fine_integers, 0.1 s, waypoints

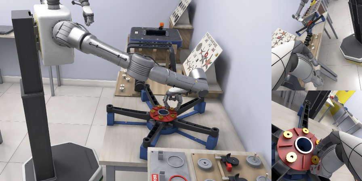R 574 -444 873, -1 0 -100, -65 76 0, 29, tips 15 28 134, 26 74 135, 6 73 135, -11 43 71. L 365 579 1093, 0 0 -100, -17 99 0, 4, tips 17 -36 122, 19 -66 124, 7 -47 80, -11 -43 71. Base. Camera -117 -1516 1620, 36 81 -46, 92 -38 4
57423,-44423,87337,10839,-29430,-19,2909,1489,2812,13393,2561,7361,13525,633,7322,13508,-1070,4346,7087,36488,57898,109257,-2683,31298,-8,394,1729,-3614,12230,1855,-6566,12367,718,-4690,8004,-1080,-4310,7132,0,0,0

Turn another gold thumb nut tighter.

57430,-44418,87290,10806,-29434,41,2634,1489,3013,13392,2561,7061,13525,648,7020,13506,-1124,4340,7066,36556,57847,109254,-2747,31338,27,338,1708,-3601,12231,1830,-6532,12363,714,-4700,8025,-1083,-4332,7103,7,9,10
